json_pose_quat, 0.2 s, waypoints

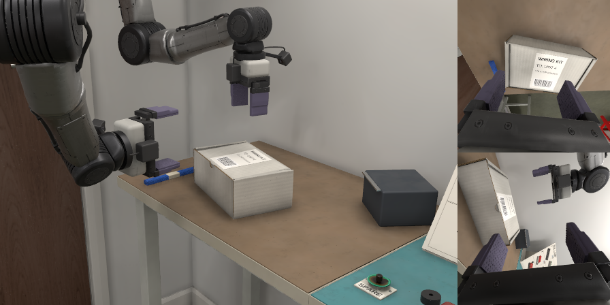R 184 -185 172, 74 68 -1, 0 0 100, 94. L 347 -6 192, 0 1 -100, 39 -92 0, 84. Base. Camera 278 -1169 480, 2 95 -32, 100 -2 0
{"right": {"position": [0.184, -0.185, 0.172], "rotation": [0.284, 0.285, 0.649, 0.645], "gripper": 0.094}, "left": {"position": [0.347, -0.006, 0.192], "rotation": [0.002, -0.980, -0.201, -0.002], "gripper": 0.084}, "base": [0.000, 0.000, 0.000]}

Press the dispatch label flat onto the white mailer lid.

{"right": {"position": [0.185, -0.185, 0.172], "rotation": [0.280, 0.283, 0.651, 0.646]}, "left": {"position": [0.356, -0.026, 0.162], "rotation": [0.006, -0.980, -0.201, -0.004], "gripper": 0.049}}
